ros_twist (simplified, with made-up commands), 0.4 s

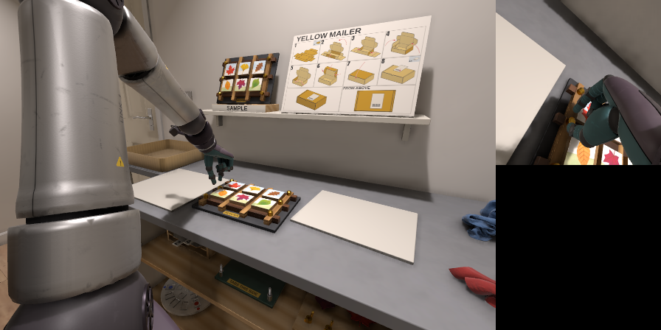R 501 326 887, 0 0 -100, 98 18 0, 8, tips 15 30 124, 17 63 126, 6 43 73, -10 39 63, -22 39 59. Base. Camera 46 -220 1153, 71 64 -30, 67 -75 -1

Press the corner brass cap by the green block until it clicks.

twist: {linear: {x: -0.018, y: -0.003, z: 0.016}, angular: {x: 0.00, y: 0.00, z: -0.04}}
gripper: {position: 0.011}
thumb: {thumb_x: 0.000, thumb_y: 0.000, thumb_z: 0.000}
index: {index_x: 0.000, index_y: 0.000, index_z: 0.000}
middle: {middle_x: 0.000, middle_y: 0.000, middle_z: 0.000}
ring: {ring_x: 0.000, ring_y: 0.002, ring_z: 0.006}
little: {little_x: 0.001, little_y: -0.001, little_z: -0.002}
cmd_vel: {linear: {x: 0.000, y: 0.000}, angular: {z: 0.000}}
